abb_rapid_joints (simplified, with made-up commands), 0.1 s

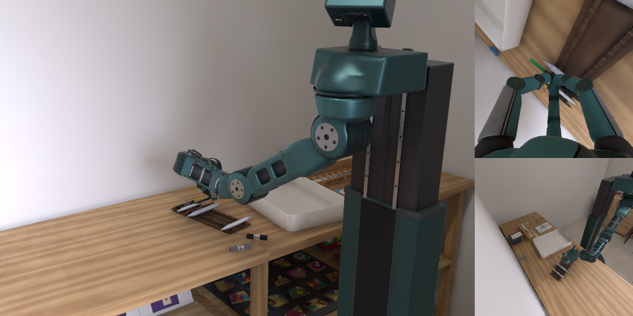R joints 82 49 47 -68 -82 -78, 3 -632 87, -40 -40 -82, 90 0 -44, 3, tips 0 -15 152, 7 4 152, -7 4 152. Torso joints 611. Base. Camera 941 798 747, -56 -77 -30, -81 59 0
MoveAbsJ [81.6,49.3,47.4,-68.4,-82.5,-77.6], v10, fine, tool0;
g_MoveTo 3.4;
Set_thumb [0.0,-14.8,152.2];
Set_index [6.5,3.8,152.3];
Set_middle [-6.6,3.8,152.2];
Set_torso [611.2];
Set_base [0.0,0.0,0.0];

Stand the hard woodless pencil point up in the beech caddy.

MoveAbsJ [81.6,49.5,44.8,-68.7,-81.5,-75.3], v150, fine, tool0;
g_MoveTo 3.1;
Set_thumb [0.0,-14.1,151.8];
Set_index [-5.4,-3.6,144.2];
Set_middle [5.4,-2.8,144.3];
Set_torso [634.9];
